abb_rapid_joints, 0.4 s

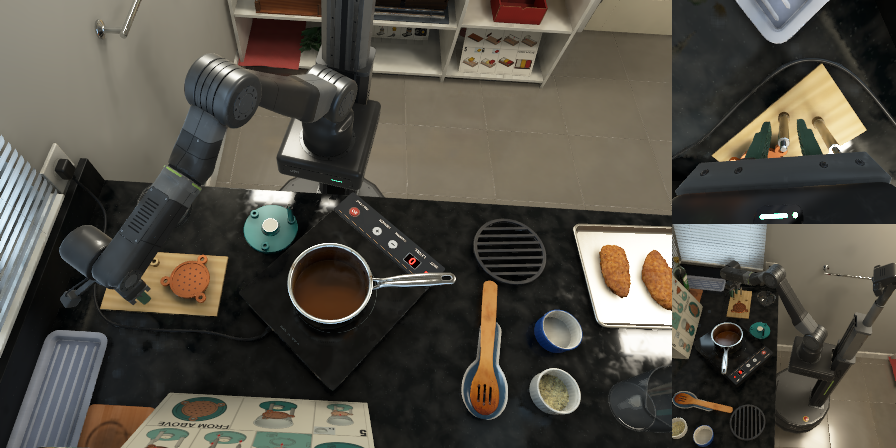R joints 20 56 51 0 73 5, 660 -282 57, 0 0 -100, -41 -91 0, 36. Torso joints 478. Base. Camera 868 199 1010, -45 -9 -89, -24 97 3
MoveAbsJ [19.6,55.6,51.0,0.2,73.2,4.9], vmax, fine, tool0;
g_MoveTo 36.1;
Set_torso [478.4];
Set_base [0.0,0.0,0.0];

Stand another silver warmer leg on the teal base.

g_MoveTo 0.1;
Set_base [0.1,0.2,0.0];
